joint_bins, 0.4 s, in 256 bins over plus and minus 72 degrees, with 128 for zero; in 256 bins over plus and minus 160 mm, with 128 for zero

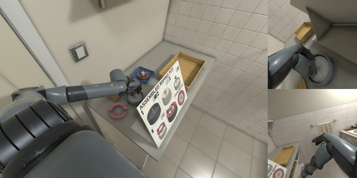R joints -21 49 32 127 -105 49 -135, 484 -294 379, 45 65 -61, 88 -44 18, 96, tips 17 -13 122, 29 106 123, 6 107 125, -18 107 121. L joints -4 64 -24 112 40 -41 23, 508 347 74, 0 0 -100, -97 25 0, 23, tips 17 -27 123, 25 -67 124, 6 -67 124, -13 -40 64. Torso joints 744. Base. Head 38 49. Camera 111 48 695, 51 40 -76, 61 -79 0

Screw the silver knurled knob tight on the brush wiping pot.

128 128 128 128 127 128 129 255 128 128 128 128 128 128 128 128 128 128 128 128 152 138 118 109 213 120 21 22 128 127 128 128 130 128 128 129 128 128 128 125 128 128 128 128 128 128
